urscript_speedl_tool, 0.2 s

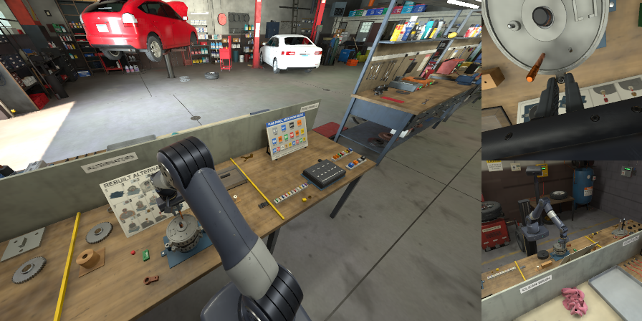R -303 673 440, 0 100 0, -82 0 -57, 12. Base. Camera 821, 0 63 78, 100 0 0

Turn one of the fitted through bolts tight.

speedl(in_tool([-0.011, 0.006, 0.005, 0.00, 0.00, -1.18]), a=5)
rq_move(227)
set_base([0.002, 0.000, 0.00])
